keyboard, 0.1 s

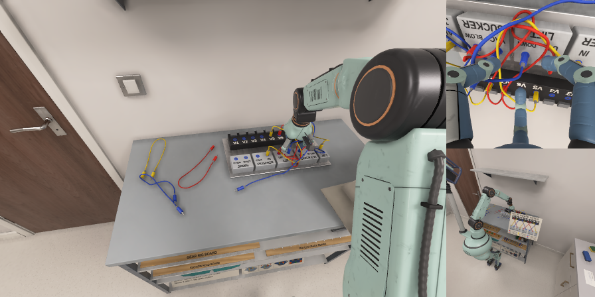R 278 556 542, 12 96 24, -96 5 28, 59, tips 0 -39 146, 35 20 146, -28 16 147. Base. Camera 1523, 0 74 68, 100 0 0

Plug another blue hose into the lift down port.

> r10 k3 q5 x40 thumb 0 6 -3 index -8 -5 -4 middle 7 -5 -4
